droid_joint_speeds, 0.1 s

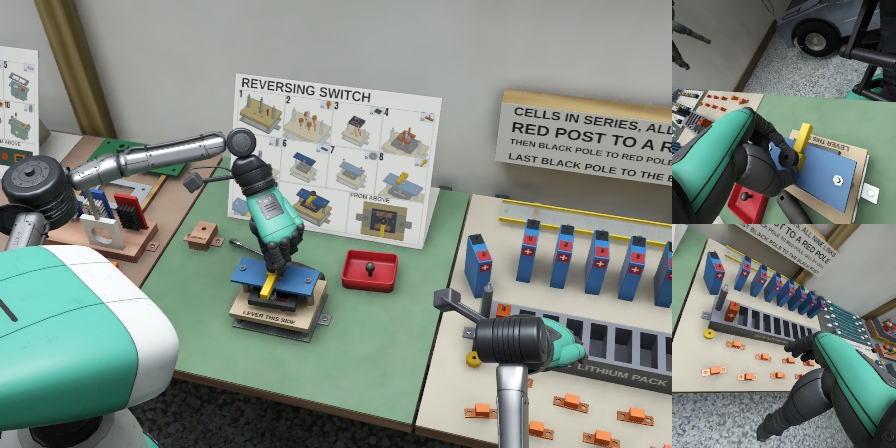R joints 73 65 -39 109 -113 89 -147, 535 -308 1069, 0 0 -100, 100 0 0, 96, tips 15 -12 123, 21 106 124, 4 106 125, -13 107 122, -28 104 102. L joints 107 51 -96 85 131 -80 -74, 504 176 979, -1 0 -100, 26 96 0, 12, tips 16 -28 124, 15 -64 125, 6 -45 63, -10 -43 56, -22 -42 51. Torso joints 224. Base. Camera -41 -550 1926, 50 52 -69, 68 -73 -5

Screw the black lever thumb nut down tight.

[0.02, 0.00, 0.01, 0.00, 0.01, 0.01, 0.00, 0.00, 0.000, 0.000, 0.000, 0.000, 0.000, 0.000, 0.000, 0.000, 0.000, 0.000, 0.000, 0.000, 0.000, 0.000, 0.000, -0.02, -0.73, -0.01, -0.76, -0.07, -1.21, -1.67, 1.00, 0.000, 0.000, 0.000, 0.000, 0.000, 0.000, 0.000, 0.000, 0.000, 0.000, 0.000, 0.000, 0.000, 0.000, 0.000, -0.005, 0.000, 0.000, 0.00]
